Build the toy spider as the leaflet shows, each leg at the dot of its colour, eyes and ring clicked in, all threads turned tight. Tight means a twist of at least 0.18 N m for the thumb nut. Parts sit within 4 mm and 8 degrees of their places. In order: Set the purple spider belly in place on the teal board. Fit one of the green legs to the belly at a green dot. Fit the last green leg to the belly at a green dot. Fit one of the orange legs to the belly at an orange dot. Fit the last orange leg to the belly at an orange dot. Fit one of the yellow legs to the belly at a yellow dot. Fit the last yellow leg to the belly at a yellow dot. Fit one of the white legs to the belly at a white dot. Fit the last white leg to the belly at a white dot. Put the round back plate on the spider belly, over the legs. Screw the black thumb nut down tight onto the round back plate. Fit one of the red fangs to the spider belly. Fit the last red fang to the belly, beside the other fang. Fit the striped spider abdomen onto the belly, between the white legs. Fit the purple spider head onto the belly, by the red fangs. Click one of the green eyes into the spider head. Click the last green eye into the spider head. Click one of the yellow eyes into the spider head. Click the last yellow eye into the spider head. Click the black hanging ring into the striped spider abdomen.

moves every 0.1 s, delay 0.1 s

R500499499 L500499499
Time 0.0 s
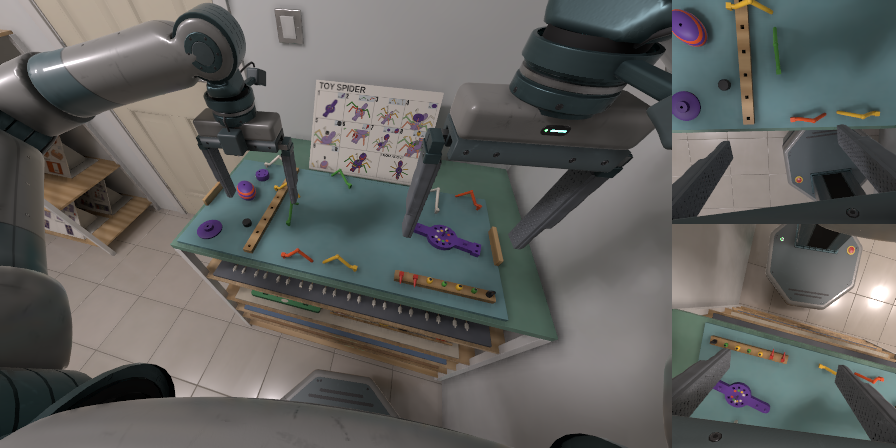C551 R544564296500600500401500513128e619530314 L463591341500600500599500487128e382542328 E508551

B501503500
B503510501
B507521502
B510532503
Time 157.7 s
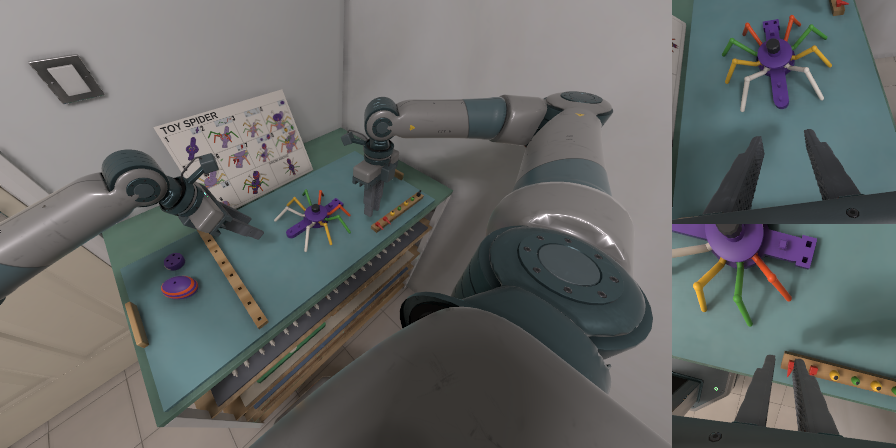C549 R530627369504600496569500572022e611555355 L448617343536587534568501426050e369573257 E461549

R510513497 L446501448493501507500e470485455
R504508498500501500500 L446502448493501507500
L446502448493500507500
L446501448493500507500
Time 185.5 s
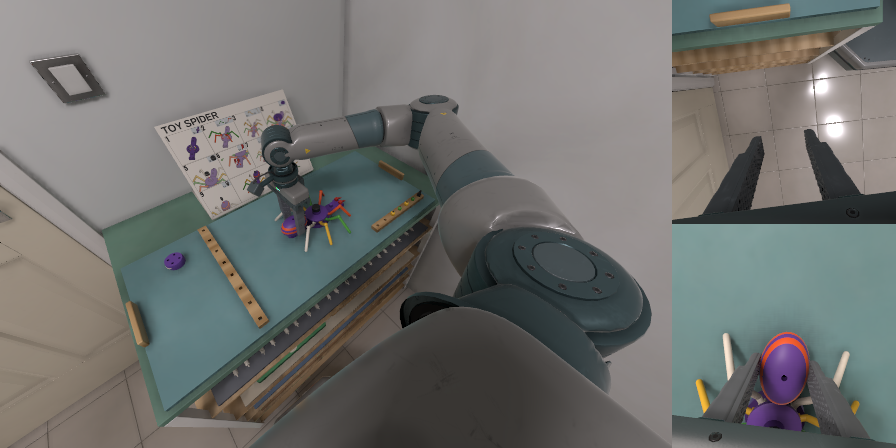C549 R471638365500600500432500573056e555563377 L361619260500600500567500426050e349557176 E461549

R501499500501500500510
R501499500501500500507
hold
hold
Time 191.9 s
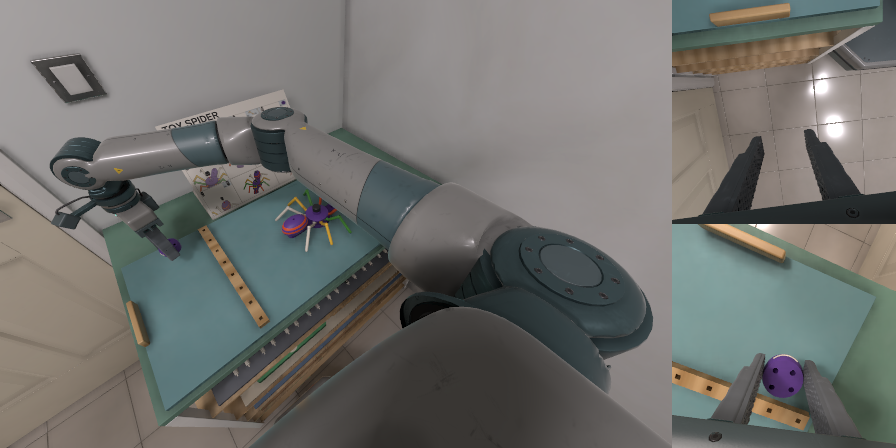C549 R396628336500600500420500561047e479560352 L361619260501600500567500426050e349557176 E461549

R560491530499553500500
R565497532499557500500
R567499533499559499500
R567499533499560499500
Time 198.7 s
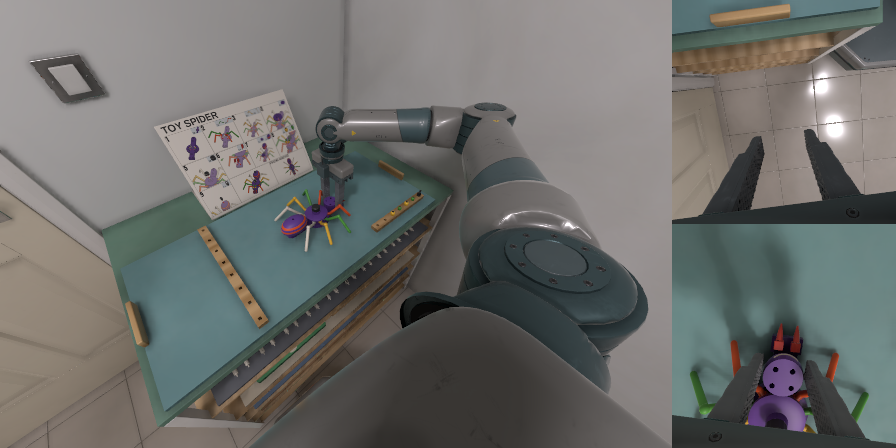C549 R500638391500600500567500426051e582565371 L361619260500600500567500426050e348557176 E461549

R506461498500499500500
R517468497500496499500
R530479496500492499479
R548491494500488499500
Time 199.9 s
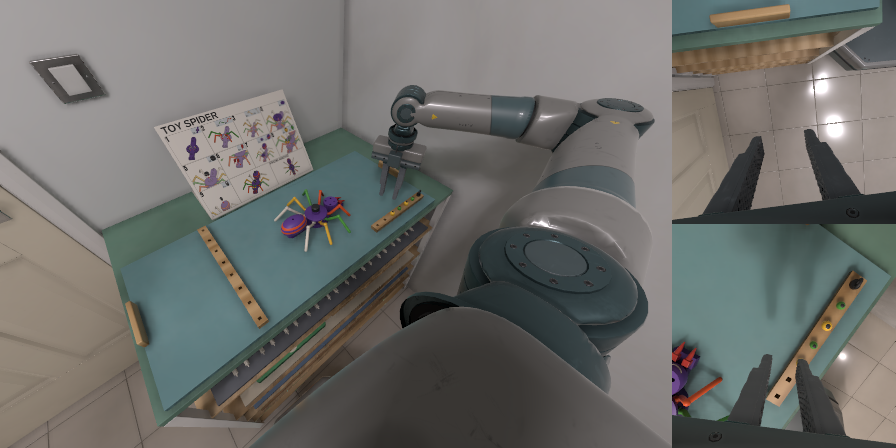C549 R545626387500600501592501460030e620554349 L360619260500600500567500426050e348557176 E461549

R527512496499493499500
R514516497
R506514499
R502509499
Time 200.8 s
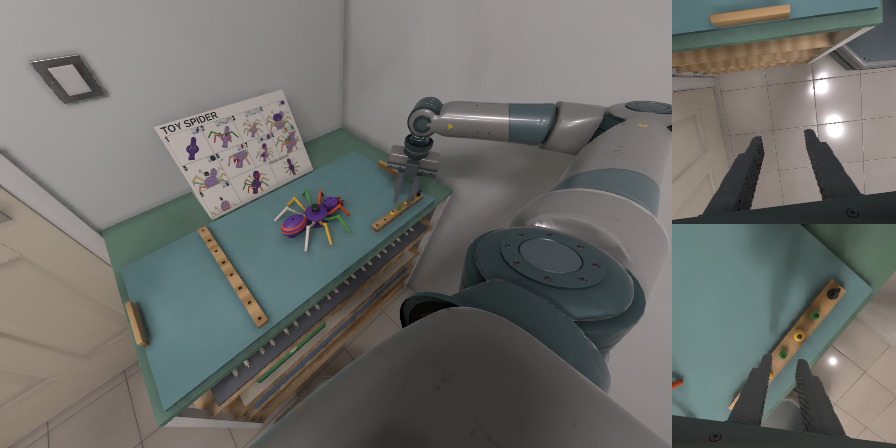C549 R555632386500600500594500467030e627553342 L360619260500600500567500426050e348557176 E461549

R499520499
R500520500
R500516500
R500511499
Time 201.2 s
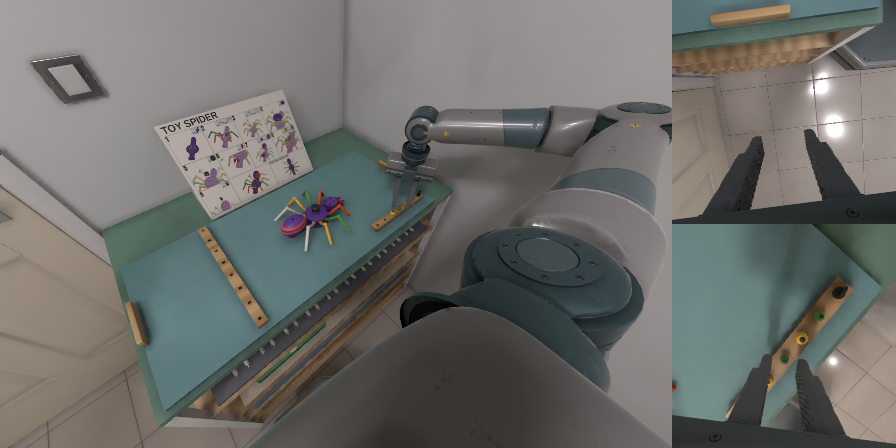C549 R554637386501600500594499467030e626553343 L360619260500600500567500426050e348557176 E461549

hold
hold
R500500499
R501499499501499501470
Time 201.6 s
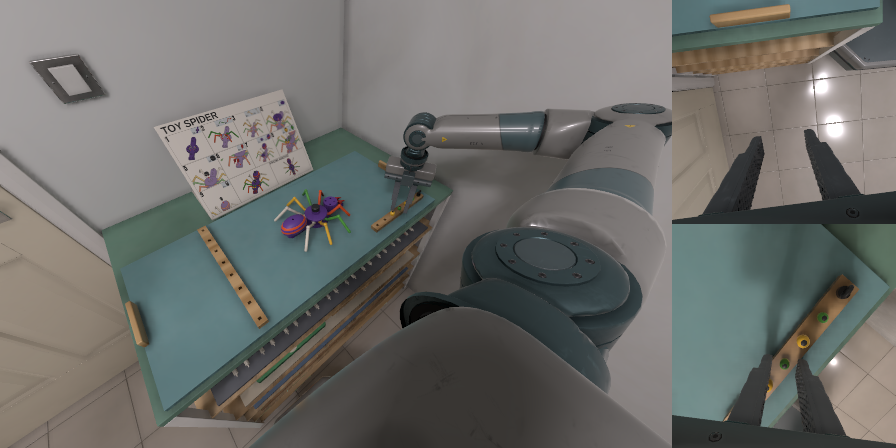C549 R554641386501600500594499467030e625554343 L360619260500600500567500426050e348557176 E461549

hold
R501499499
R500499499500500500500
hold
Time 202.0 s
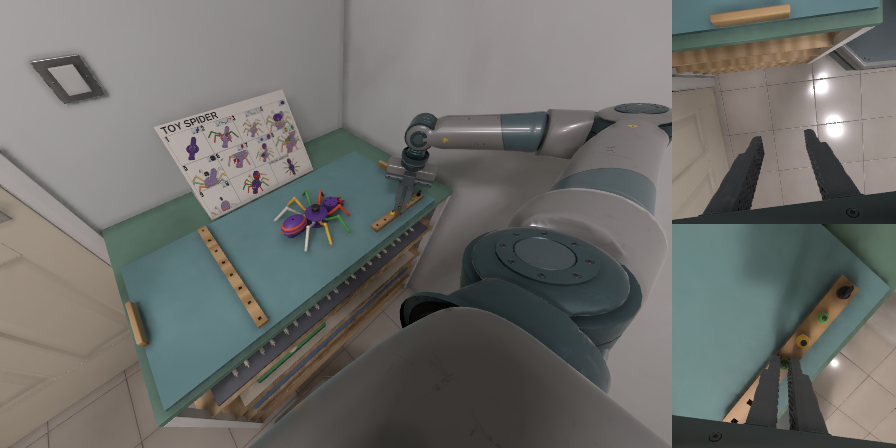C549 R554641386500600500595500468010e626554342 L360619260500600500567500426050e348557176 E461549

hold
hold
R500490499
R500479499
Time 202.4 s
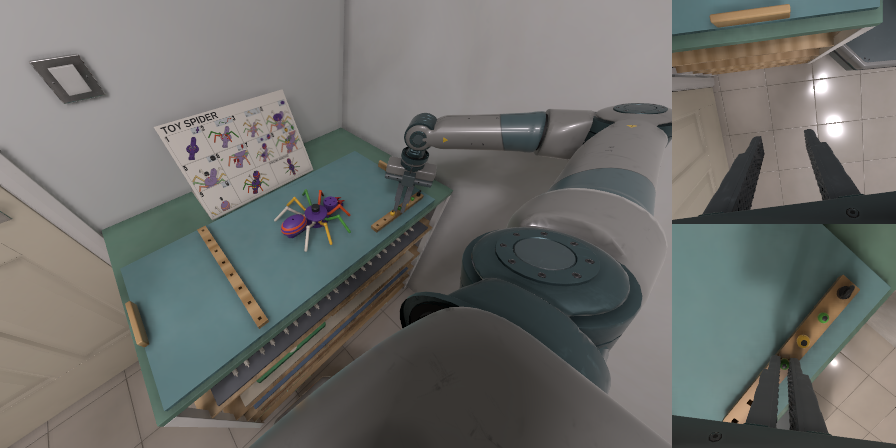C549 R554641386500600500595500468010e626554343 L360619260500600500567500426050e348557176 E461549

R497465499500499500500
R491457499500498500500
R478459499500494500500
R465468499500490500500
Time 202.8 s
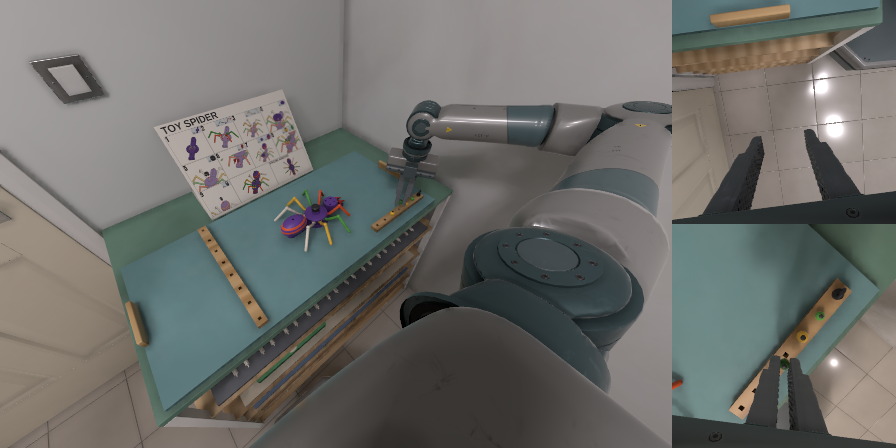C549 R553632386500600501595500468010e626553342 L360619260500600500567500426050e348557176 E461549

R451481499500486499500
R440491499500483499500e456508540 Le499500501
R434497499500481500500
R432498499500481500500
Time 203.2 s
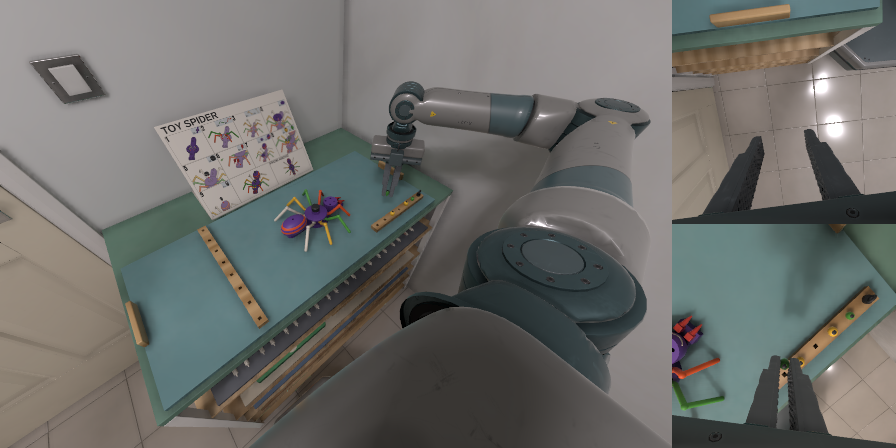C549 R539624386500600500598500482010e617555351 L360619260500600500567500426050e348557176 E461549

R432499498500481500500
R432499498500481501500
R437500498500483501500
R445502498500485501500
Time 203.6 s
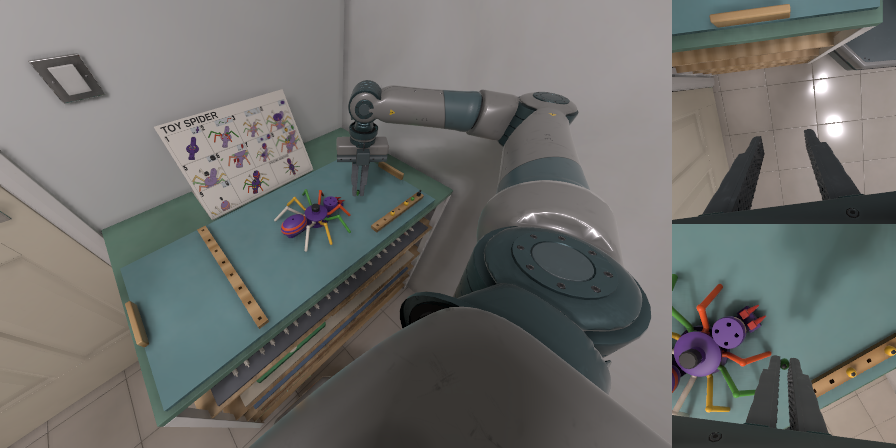C549 R516623385501600500600499504010e599557364 L360619260500600500567500426050e348557176 E461549

R457510498501488500500
R469517499501491500500
R482520499
R492516500500497501500
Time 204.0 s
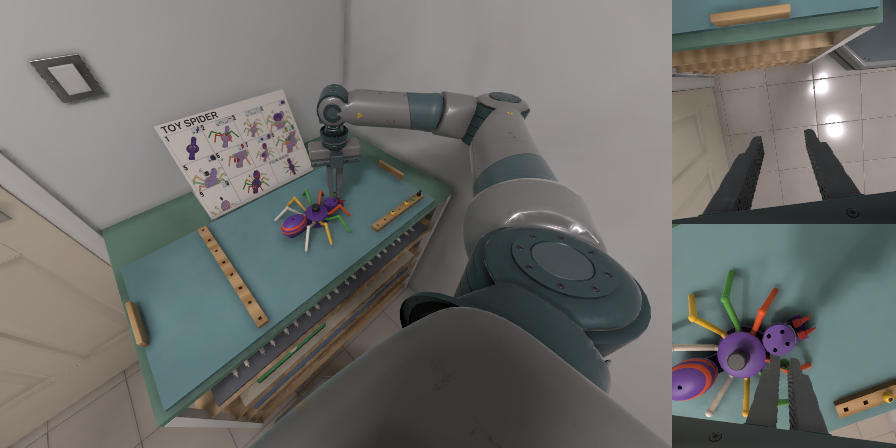C549 R500626385501600500598499520010e584560370 L361619260500600500567500426050e348557176 E461549

R498510499
hold
hold
hold
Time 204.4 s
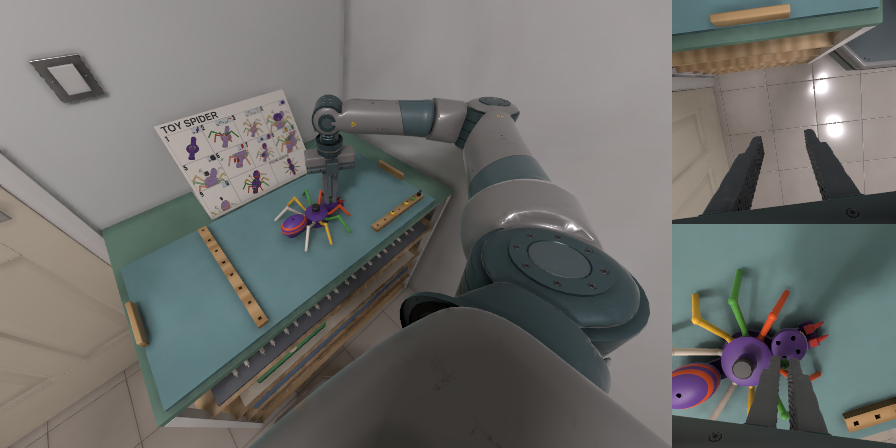C549 R498631385500600500597500522010e582562371 L361619260500600500567500426050e348557176 E461549

hold
R500501500
R500503500
R500505500
R500506499
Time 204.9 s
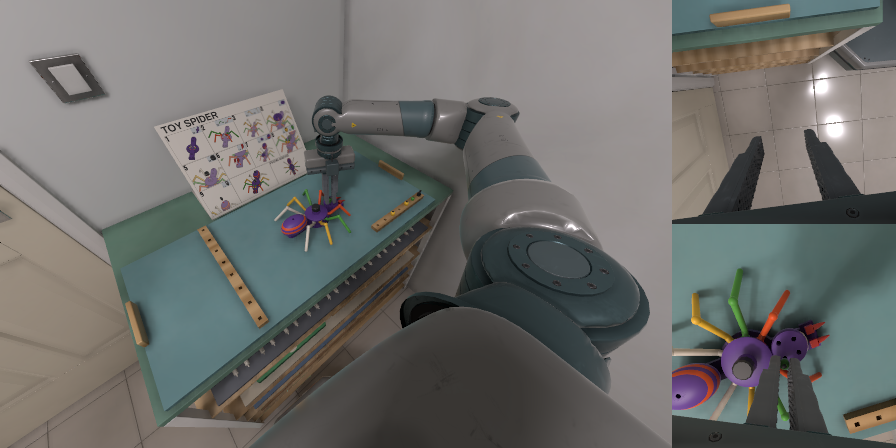C549 R498631385500600500597500522010e582562371 L361619260500600500567500426050e348557176 E461549

R501506499
R501505499
hold
hold
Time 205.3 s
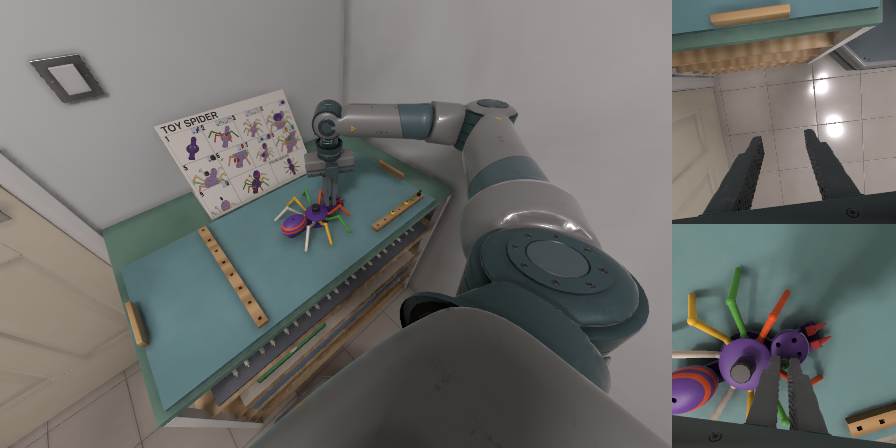C549 R498633385500600500597500522010e582563371 L361619260500600500567500426050e348557176 E461549

hold
hold
R500502499
R500505499
R500507499
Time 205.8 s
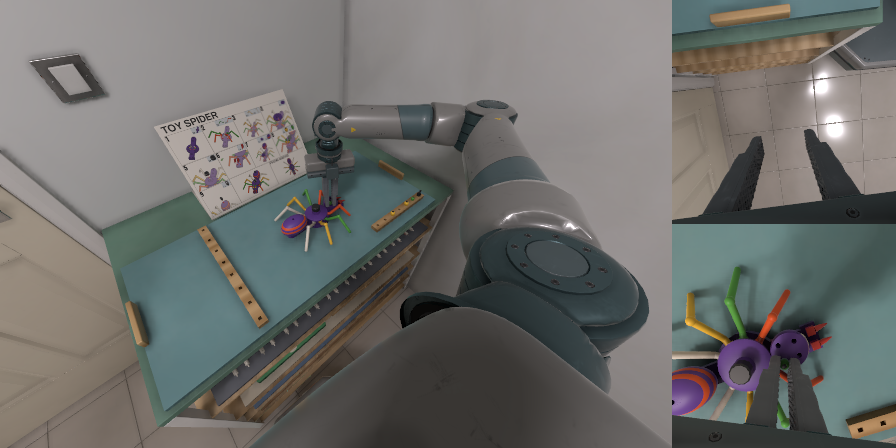C549 R498634385500600500597500522010e582564371 L361619260500600500567500426050e348557176 E461549

R501508500
hold
R501508500
hold
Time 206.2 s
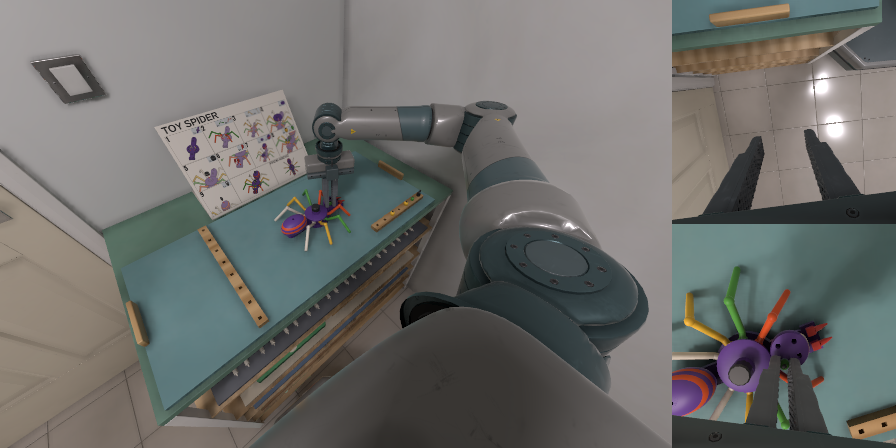C549 R498635386500600500597500522010e582564371 L360619260500600500567500426050e348557176 E461549

hold
R501503499
R501500499500500500510e498496501
R501499499500500500508
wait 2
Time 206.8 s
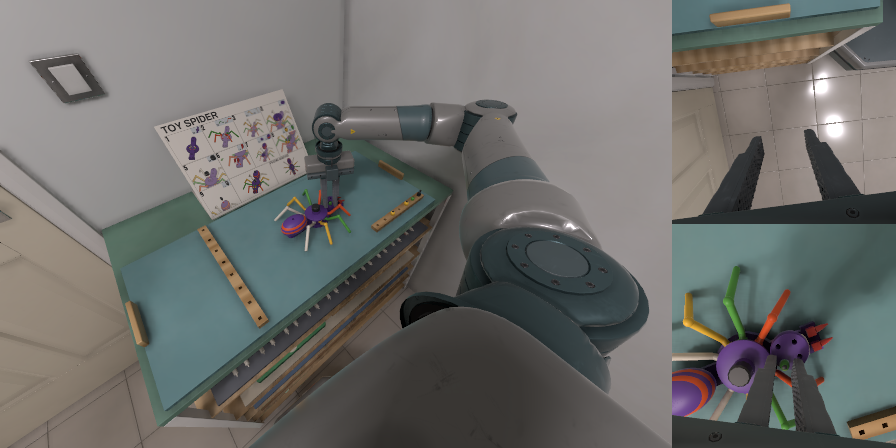C549 R498635385500600500597500522018e582563371 L360619260500600500567500426050e348557176 E461549

hold
hold
R500499500
hold
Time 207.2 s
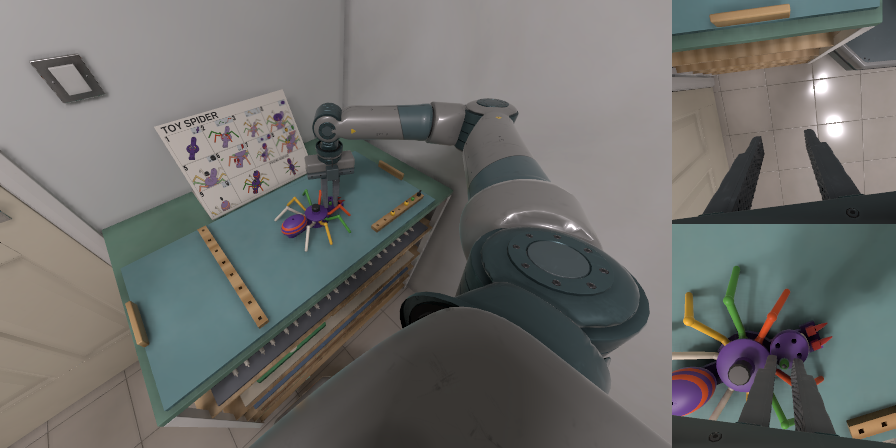C549 R498635385500600500597500522018e582563371 L361619260500600500567500426050e348557176 E461549

hold
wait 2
R501491499
R502482499500499500500
R507475501500495500500
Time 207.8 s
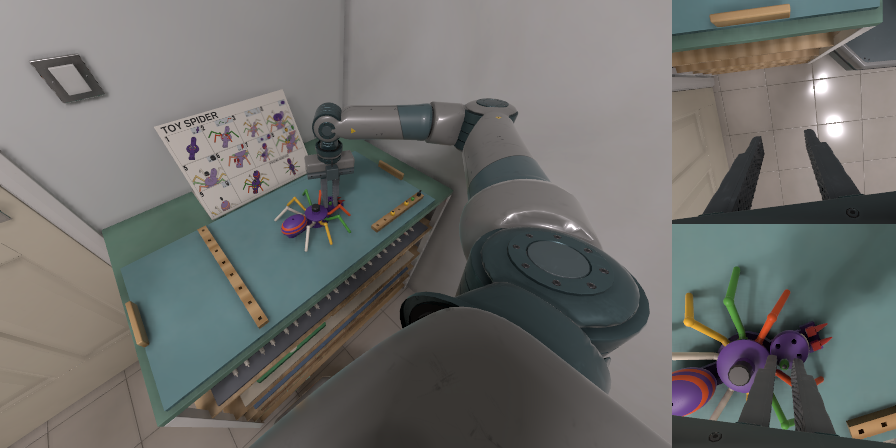C549 R498634385500600500597500522018e582563371 L361619260500600500567500426050e348557176 E461549

R516475502500490500500
R531482504500481500500
R545489507500473500511
R557495510500466500500
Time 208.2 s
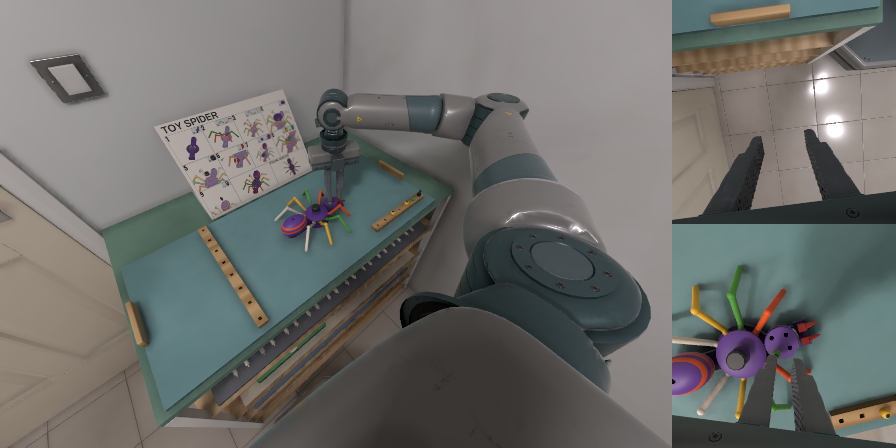C549 R503627386500600500595500532018e587560370 L361619260500600500567500426050e348557176 E461549

R564498511500461500500
R567499511500459499500
R568499511500458499500
R568499511500458499500
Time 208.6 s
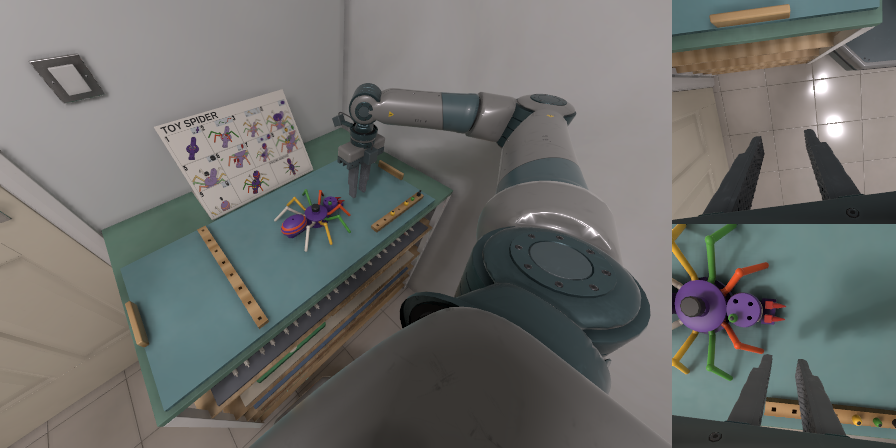C549 R522626390500600501573500568029e603558361 L360619260500600500567500426050e348557176 E461549

R568499511500458499500
R568499511500457500500
R567499511500458500500
R562499510500461500500
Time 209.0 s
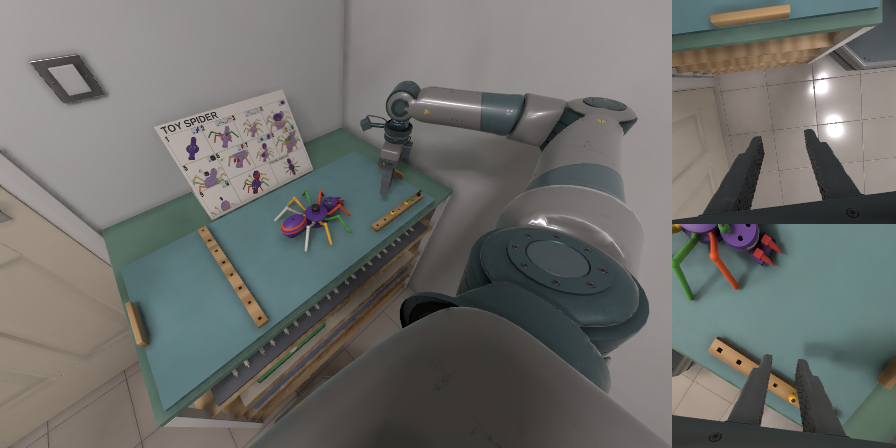C549 R545626394500600500533500594029e618555350 L360619260500600500567500426050e348557176 E461549

R555501509500465499500
R544507507500472499500
R533513505500480499500
R519515503500488499500
